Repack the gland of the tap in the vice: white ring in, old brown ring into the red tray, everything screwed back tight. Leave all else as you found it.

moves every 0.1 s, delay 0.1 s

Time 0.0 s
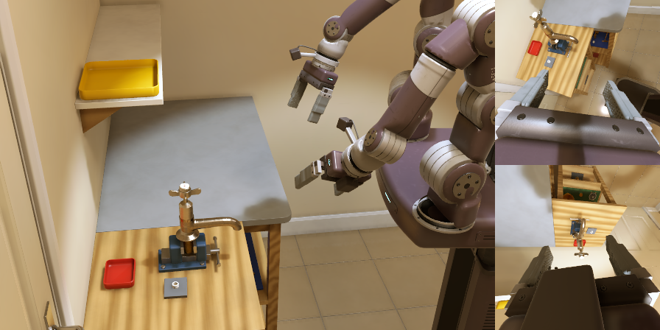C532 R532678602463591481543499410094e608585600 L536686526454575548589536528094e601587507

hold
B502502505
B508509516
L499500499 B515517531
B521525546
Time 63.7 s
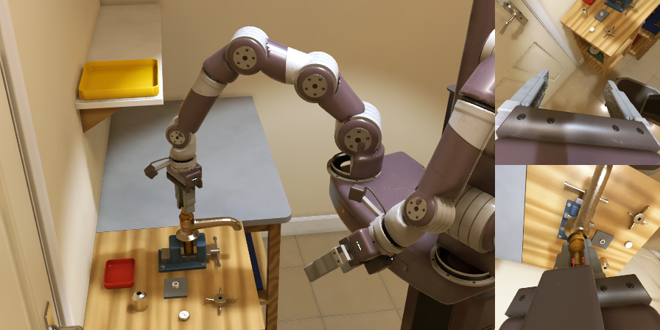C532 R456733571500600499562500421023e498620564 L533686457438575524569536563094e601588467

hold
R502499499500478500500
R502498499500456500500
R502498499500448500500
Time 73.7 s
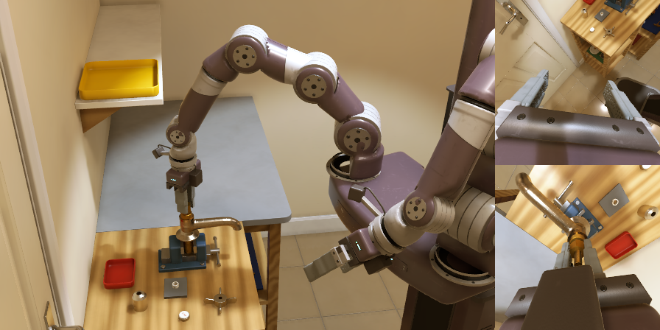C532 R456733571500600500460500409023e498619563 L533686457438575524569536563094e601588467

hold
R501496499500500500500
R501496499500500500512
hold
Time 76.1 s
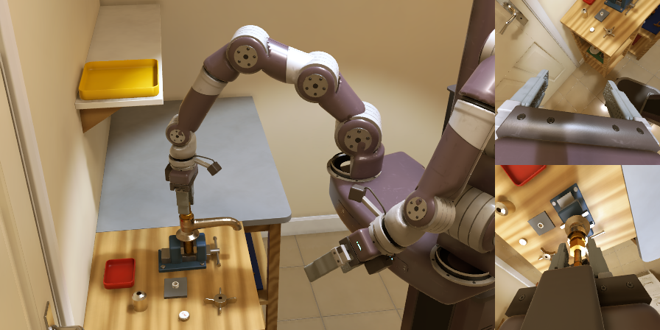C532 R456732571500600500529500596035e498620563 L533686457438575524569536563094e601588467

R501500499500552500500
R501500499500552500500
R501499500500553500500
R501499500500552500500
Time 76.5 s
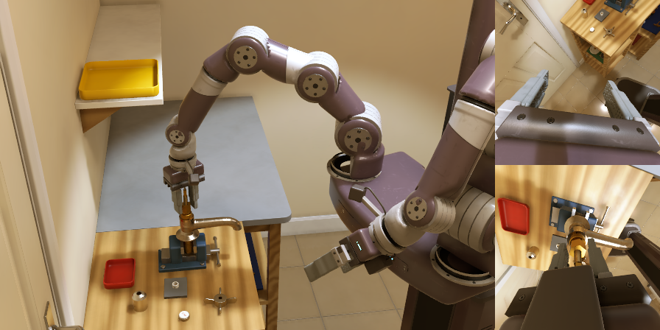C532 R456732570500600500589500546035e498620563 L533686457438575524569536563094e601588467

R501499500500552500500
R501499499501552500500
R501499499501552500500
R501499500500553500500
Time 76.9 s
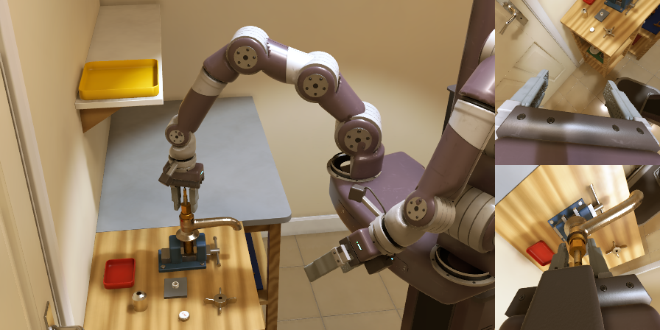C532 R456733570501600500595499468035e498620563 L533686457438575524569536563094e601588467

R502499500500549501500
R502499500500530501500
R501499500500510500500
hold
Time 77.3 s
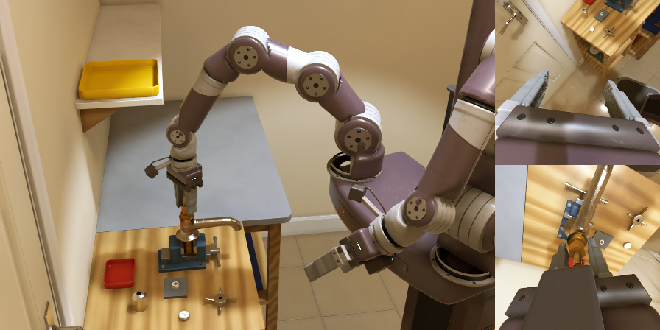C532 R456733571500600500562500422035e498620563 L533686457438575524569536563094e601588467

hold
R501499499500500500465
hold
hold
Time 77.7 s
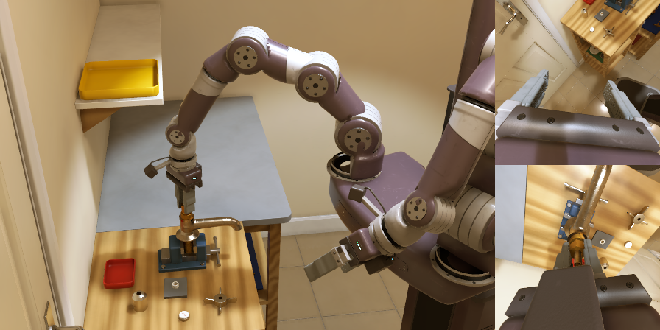C532 R456733571500600500562499421023e498620563 L533686457438575524569536563094e601588467

hold
hold
hold
R501498499500478500500
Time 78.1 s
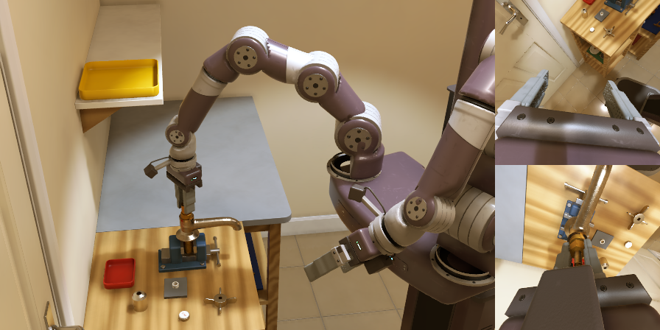C532 R456733571500600500562500421023e498620563 L533686457438575524569536563094e601588467

R501498499500456500500
R501498499500449501500
R501498499500449500500
R502498499500448500500
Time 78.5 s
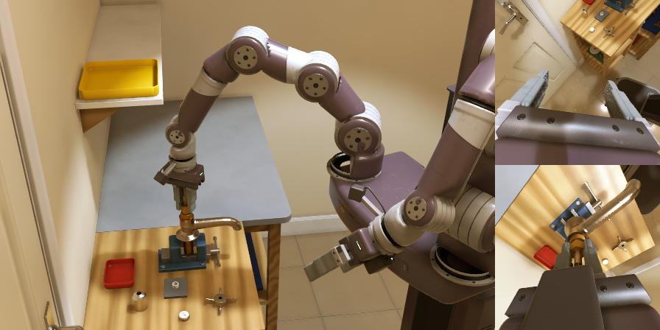C532 R456733571500600500596500472023e498620563 L533686457438575524569536563094e601588467

R502498499500449500500e498497501 Le500500500
R502498499500449500500
R502498499499449500500
R502497499499449500500
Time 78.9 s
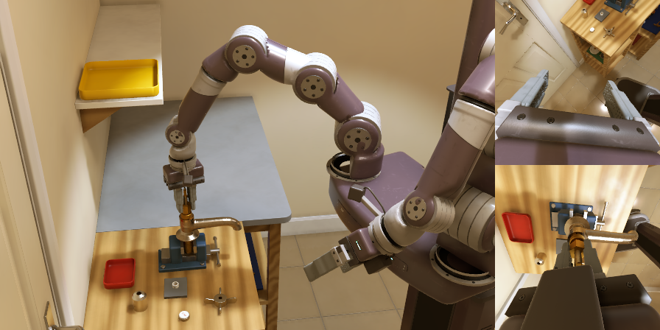C532 R456733571500600500592500540023e497620563 L533686457438575524569536563094e601588467

R502497499500449500500
R502497499500449500500
R502497499500449500500
R502497499500449500500
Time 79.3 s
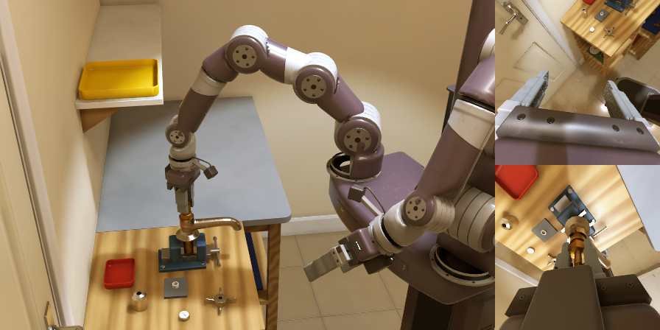C532 R456733571500600500528500596023e498620563 L533686457438575524569536563094e601588467

R502497499500448500500
R502497499500448500500
R502497499500449500500
R502497500500450500500
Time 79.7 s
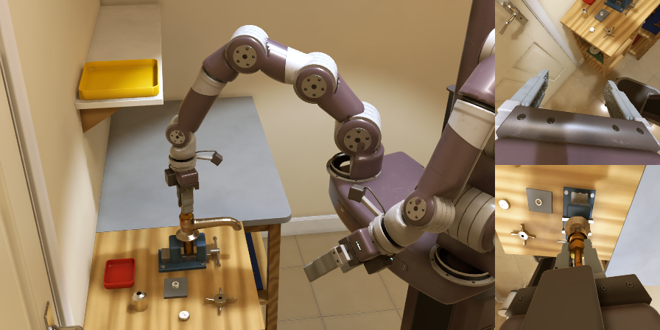C532 R456733571500600500452500588023e498619563 L533686457438575524569536563094e601588467

R502497500500449500500
R502496500500449500500
R502496500500448500500
R502496500500448500500
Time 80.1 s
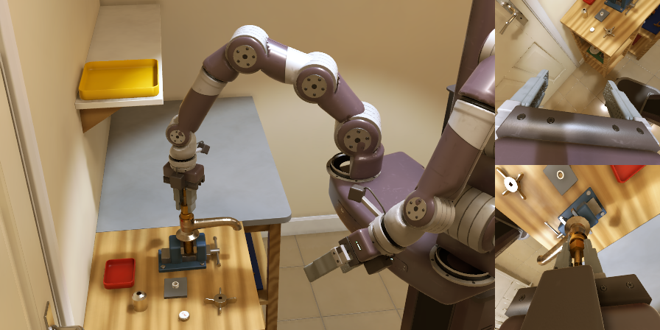C532 R456732570500600500404500528023e498619563 L533687457438575524569536563094e601588467

R502496500500449500500
R502496500500449500500
R502496500500449500500
R502496500500449500500
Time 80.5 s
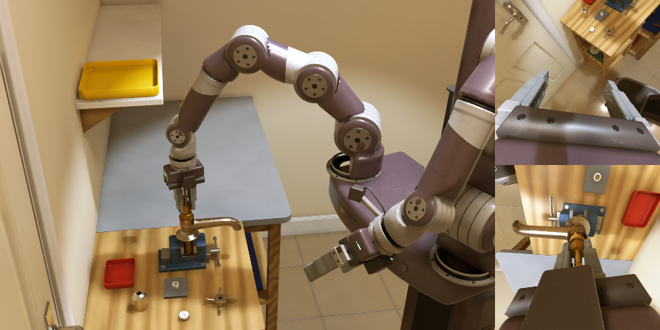C532 R456732570500600500413500452023e498619563 L533686457438575524569536563094e601588467

R501497499500453500500
R501499499500471500500
R501499500500490500500
R501499500500498500500
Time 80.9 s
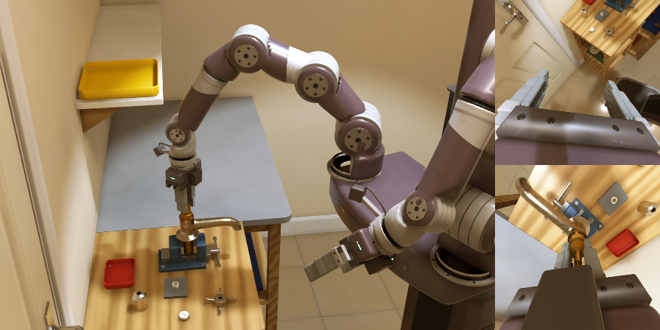C532 R456732570500600500451500413023e498619563 L533686457438575524569536563094e601588467

hold
hold
R501491500500504500500
R501483500500507500500
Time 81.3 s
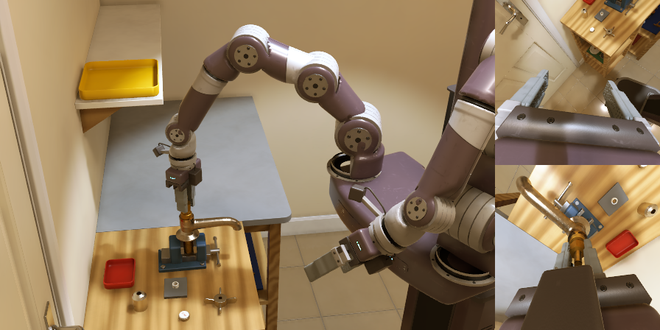C532 R456732570500600500452500413023e498619563 L533686457438575524569536563094e601588467

R502479500500511500500
R502479499500516500500
R501478499500518500500
R501478500500518500500
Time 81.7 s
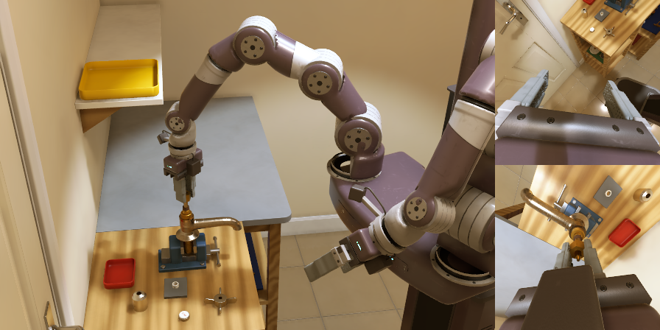C532 R456723570500600500434500425023e502614563 L533686457438575524569536563094e601588467

R501478500500518500500
R501478500500518500500
R501477502500517501500
R499479506501516503500
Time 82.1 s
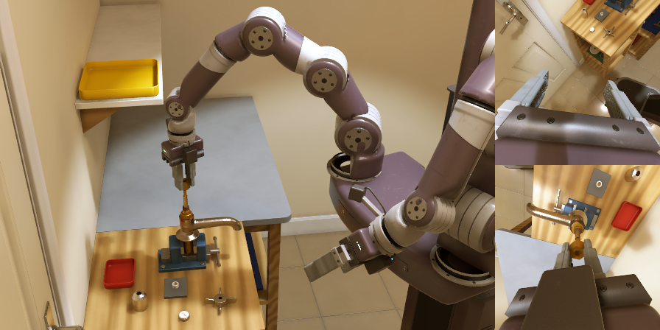C532 R456713571499600500416499445023e506609562 L533686457438575524569536563094e601588467

R497494520502514508500
R495511533502512511500
R496520537502512511500
R497523535502514509500
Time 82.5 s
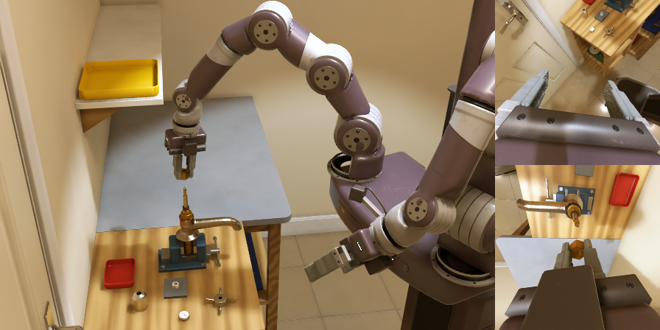C532 R454713581488599503407489464023e509607565 L533686457438575524569536563094e601588467

R498524530501515506500
R498526524500516503500
R499528518499517502500
R500531514498518502500
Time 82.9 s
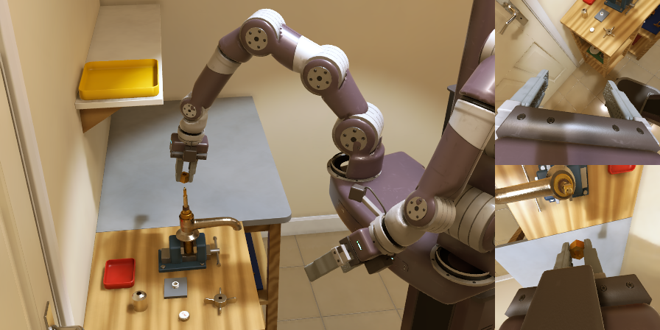C532 R453725593482598507402483487023e506613573 L533686457438575524569536563094e601588467

R501533510497518502500
R501533506497517502500
R502534502497517501500
R502534500497517501500
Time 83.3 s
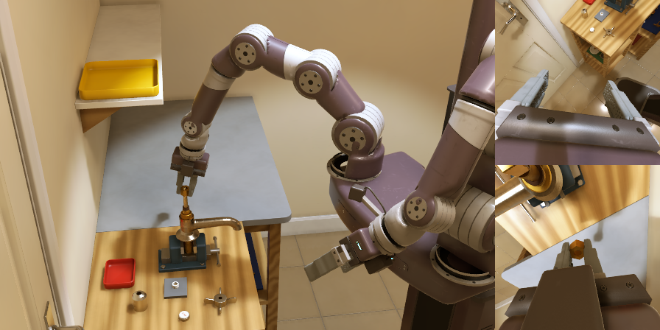C532 R453739597481598507403481515023e500624578 L533686457438575524569536563094e601588467

R501535499497517501500
R502536499497516499500
R503540498496514494500
R504543498495512490500
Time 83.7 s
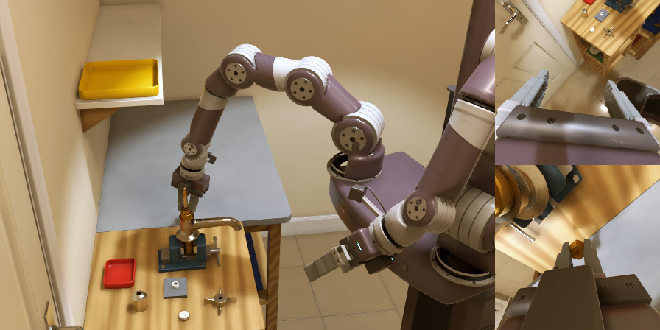C532 R453756597485599506410484540023e495636580 L533686457438575524569536563094e601588467

R504537499495510490500
R504529499496508492500
R502518499498505496500
R502512499
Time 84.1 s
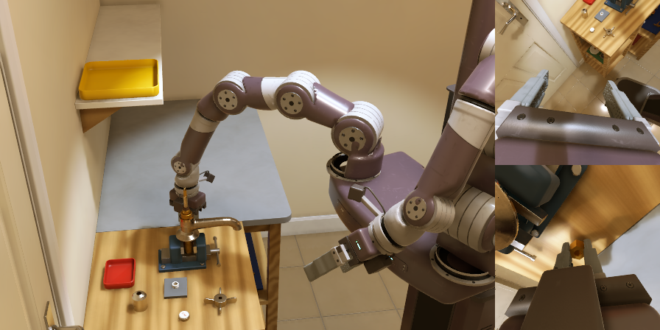C532 R454771597500600500415500553023e490654582 L533686457438575524569536563094e601588467

R501509499
R501507499
R501504499
hold
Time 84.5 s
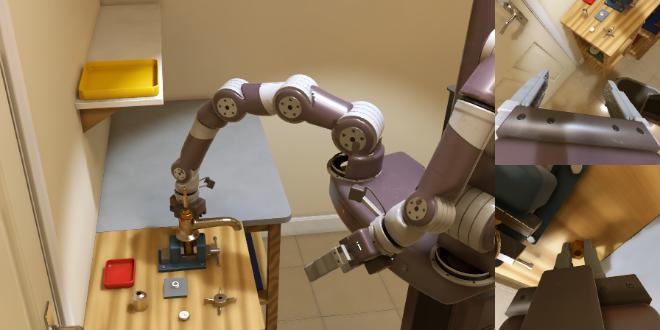C532 R454775597500600500416500554023e489659582 L533686457438575524569536563094e601588467

hold
hold
R501501500500500500513
hold
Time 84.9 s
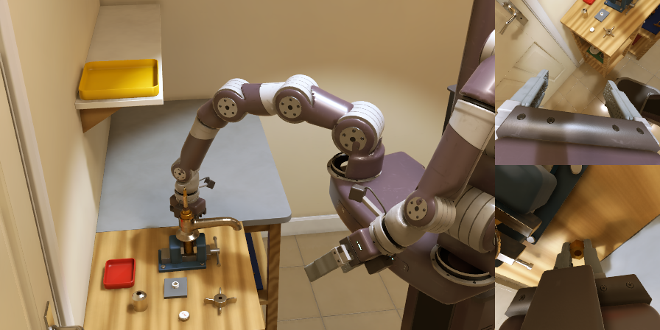C532 R454775597500600500416500554023e489659582 L533686457438575524569536563094e601588467

hold
hold
R501498499
hold
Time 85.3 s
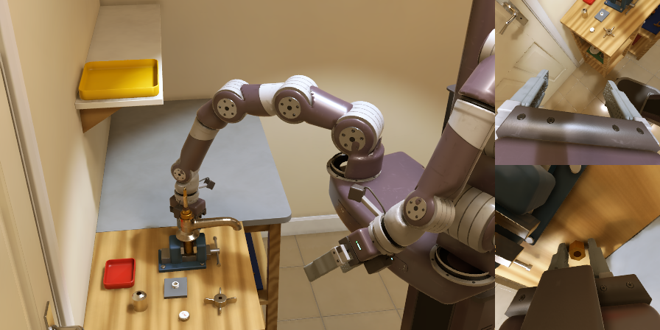C532 R454776597500600500416500554036e489660582 L533686457438575524569536563094e601588467

hold
hold
R501486500
R501474500500500501500
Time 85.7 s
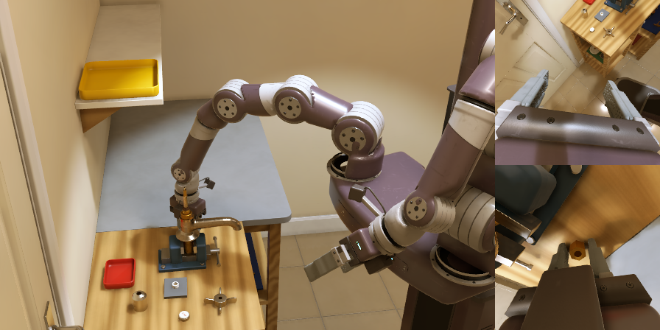C532 R454775597500600500416500554036e489660582 L533686457438575524569536563094e601588467

R499470500502502506500
R498471500504504511497
R498469501505505514500e507463497 Le500500500
R497467501505506516500
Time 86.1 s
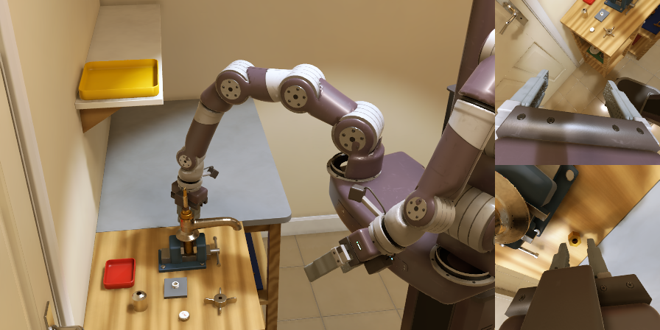C532 R453763597488599505419488557033e491647581 L533686457438575524569536563094e601588467

R497464502505507516500
R498462501504508514500
R499459500499512509500
R500457499495516505500
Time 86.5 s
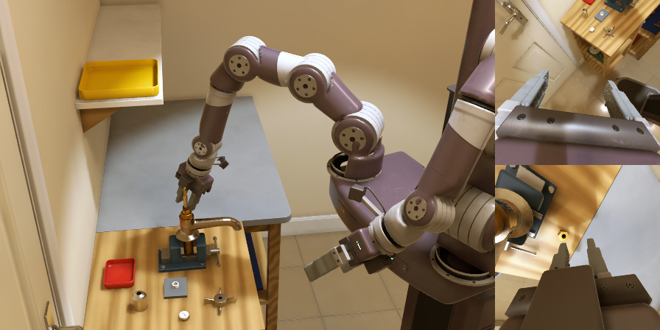C532 R452747598468594514431467565033e497631579 L533686457438575524569536563094e601588467

R501457499494517503500e514466495 Le500501500
R501456500493518502500e515467495
R500457500493518502500e518471493
R500457499494518502500e520474492
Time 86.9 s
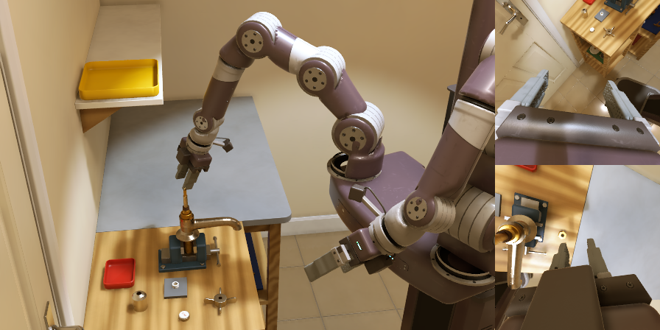C532 R452727598466593514453471583033e504616576 L533686457438575524569536563094e600587467

R501457496493518501500e521475490
R502459492493517501500e521476489
R504466481492517502500e518479486
R506476469491517502500e515483483
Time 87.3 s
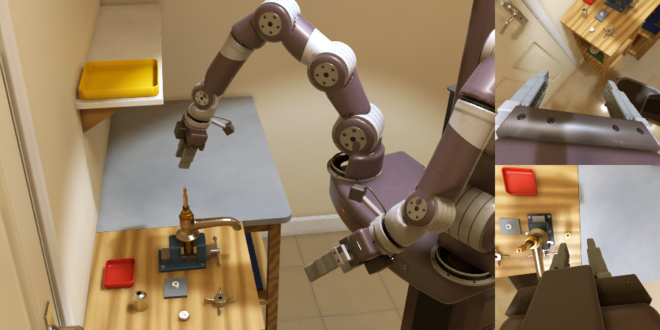C532 R452709595466593513478479595033e513605571 L533686457438575524569536563094e601587467

R507489461490516500500e509489483
R508498458489515499500e504495484
R507508459490515501500e500499485
R506515465492515502500e495503487
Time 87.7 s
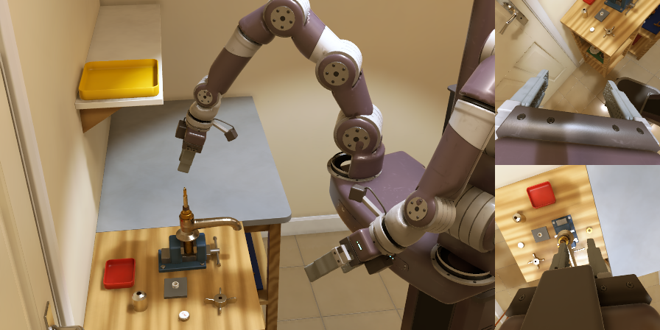C532 R455706578467594508502493600033e518599564 L533686457438575524569536563094e600587467

R504521478494511501500e489508493
R502525491497506501500e484513499
R501529497e481516502
R501531498e480519503
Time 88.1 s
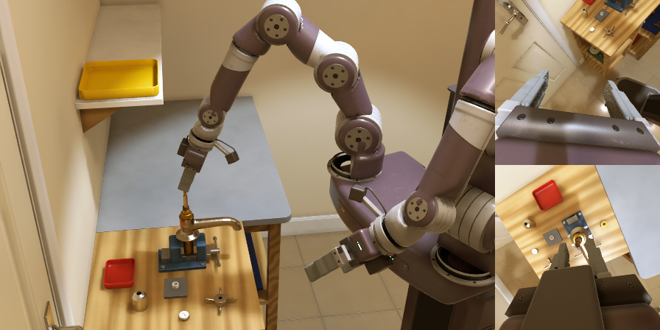C532 R456716571466594506517499599033e514602561 L533686457438575524569536563094e601587467

R501530499e479519503
R501527499e479517503 Le499500499
R501520499e484514502
R501513499e490509501
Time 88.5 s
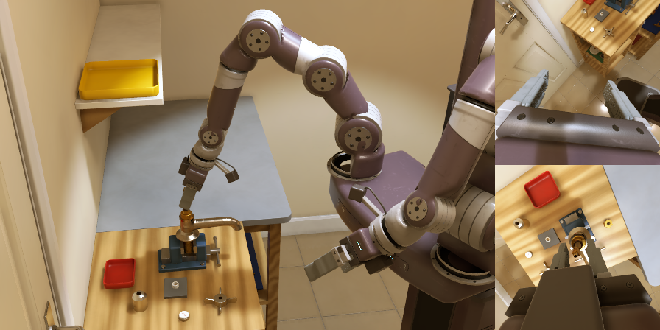C532 R456728571466594506517500599033e504610562 L533686457438575524569536563094e600587467

R502505500
R502501500
hold
hold
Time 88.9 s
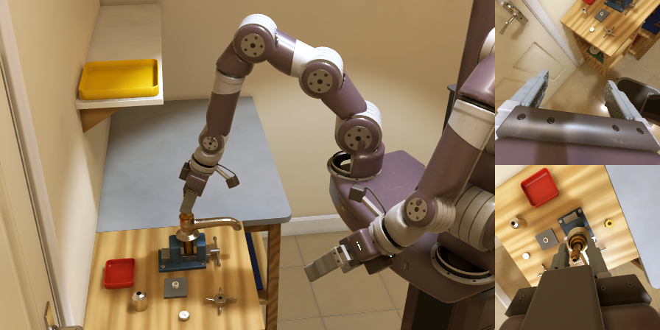C532 R456732571466594506517500599033e502613563 L533686457438575524569536563094e600587466

R500498499500500500479
hold
R501499500
hold
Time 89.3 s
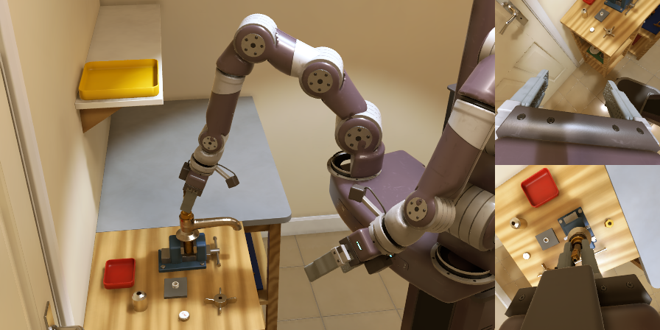C532 R456732570466594506517500599016e502613562 L533686457438575524569536563094e600587466

hold
hold
R501488500
R501477500
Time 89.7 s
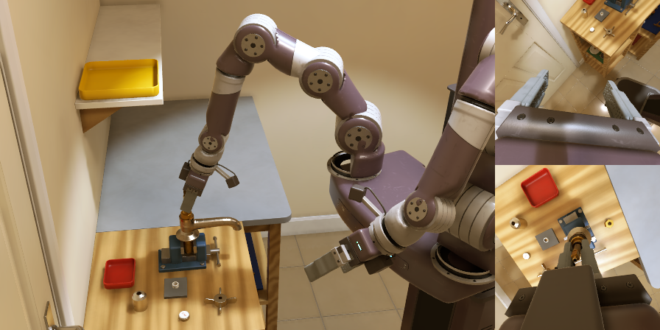C532 R456731571466594506517500599016e502613563 L533686457438575524569536563094e600587466

R501472500
R501471499
R501470499
R500471500
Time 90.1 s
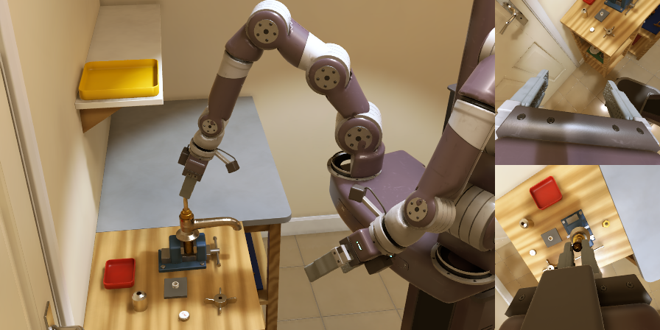C532 R456720570466594506516500599016e508605562 L533686457438575524569536563094e600587466

R495473498
R488477495
R475492489499500501500
R462507484498499502500
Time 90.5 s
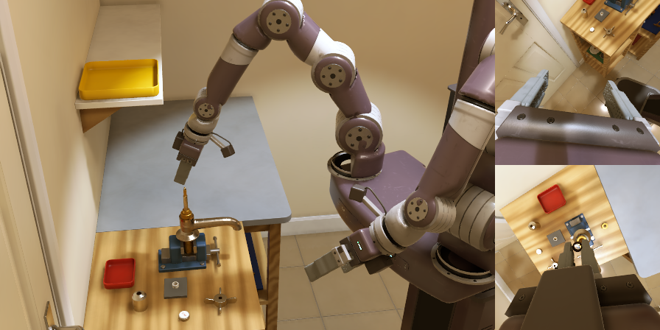C532 R452708569466594506517500599016e515599560 L533686457438575524569536563094e600587466

R455515482498499503500
R454518482498499503500
R455518481498499504500
R457517481498499504500
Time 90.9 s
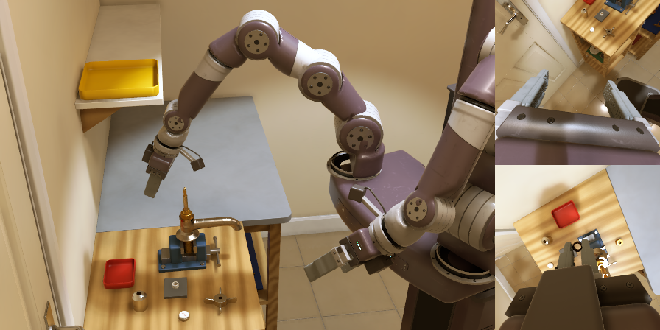C532 R432715562464593503515503599016e503609557 L533686457438575524569536563094e600587467

R458521482
R462527484499499502500
R471536488
R481543492499499501500
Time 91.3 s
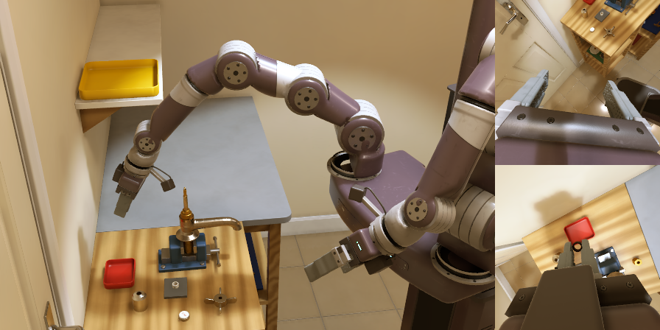C532 R415726554462592501514505599016e491625554 L533686457438575524569536563094e600587467

R491547496500499500500
R498550499501499500500
R501549500502499499500
R502547500503500498500
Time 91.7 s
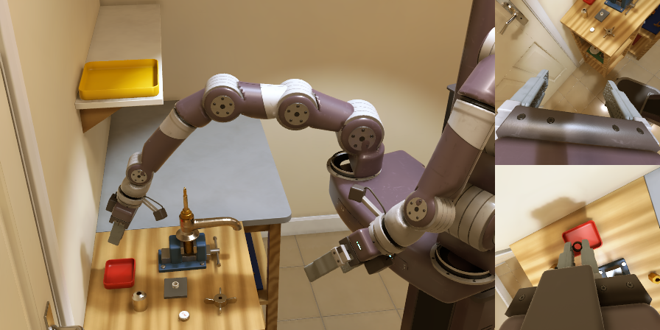C532 R411747553463593501513504599016e484644552 L533686457438575524569536563094e600587467

R502538500503500498500
R502526501502500499500
R502513501
R502504500
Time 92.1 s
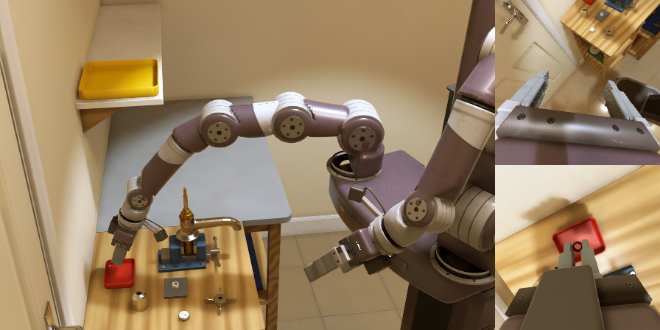C532 R411762553466594504513500599016e481659551 L533686457438575524569536563094e600587467

hold
hold
R502510499
R502520499
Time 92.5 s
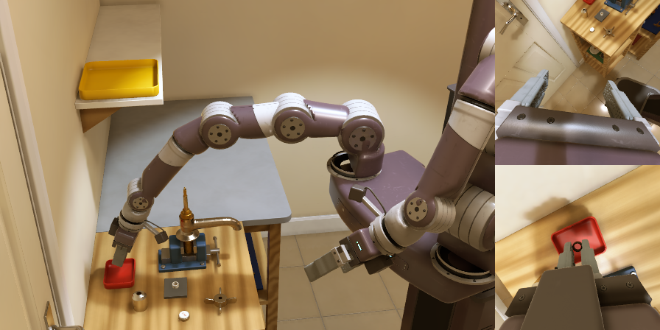C532 R411763553466594504513500599016e481660551 L533686457438575524569536563094e600587467

R501522500
R501519500
R502514500
R501508500
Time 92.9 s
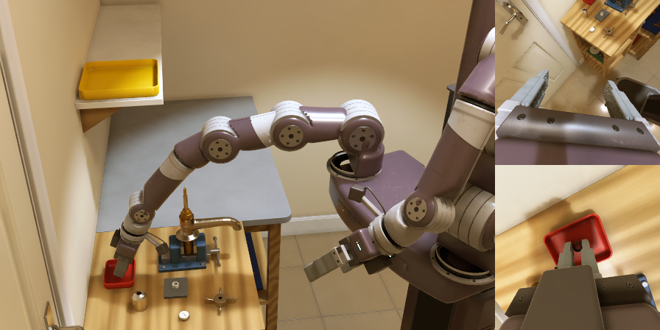C532 R411773553466594504513500599016e482670551 L533686457438575524569536563094e600587467

R501503500
hold
hold
R502501500500500499510
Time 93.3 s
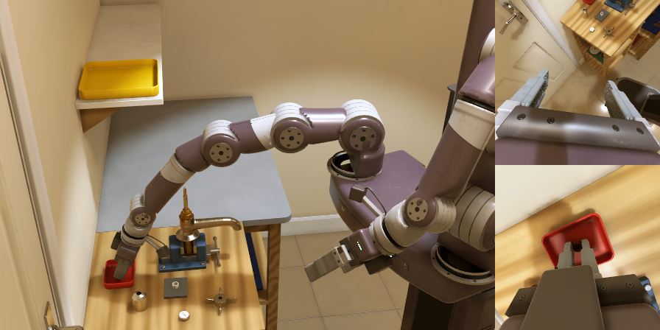C532 R411774553465594504513500599016e482672551 L533686457438575524569536563094e600587467

hold
hold
hold
hold
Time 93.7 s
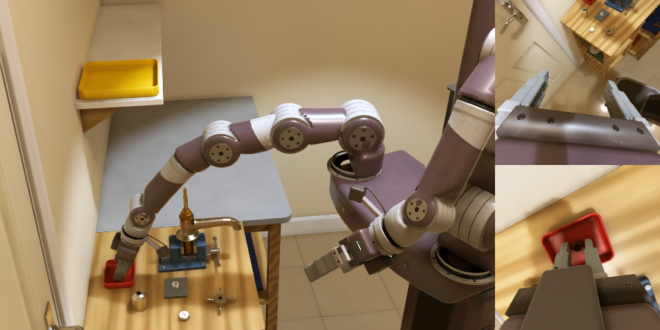C532 R411774553466594504513500599026e482673551 L533686457438575524569536563094e600587466

hold
R501489500
R502477500
R501467499500499501500
